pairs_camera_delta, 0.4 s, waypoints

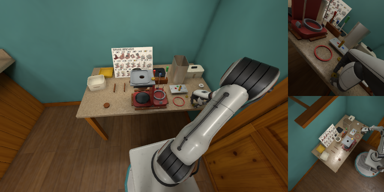R 435 71 932, -1 65 76, -32 -72 61, 9, tips 21 44 176, 22 85 178, 10 64 90, -14 60 80, -31 59 73. Base. Camera 786, 0 -64 -77

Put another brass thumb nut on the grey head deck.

position x=-18 y=-27 z=-24 rotation rx=+0.1 ry=+0.0 rz=+0.0 grip=-9 thumb thumb_x=+1 thumb_y=+11 thumb_z=-2 index index_x=+1 index_y=-11 index_z=-3 middle middle_x=+0 middle_y=+0 middle_z=+0 ring ring_x=+0 ring_y=+1 ring_z=-1 little little_x=+1 little_y=+0 little_z=+0 | base forward=+0 left=+0 turn_left=+0.0
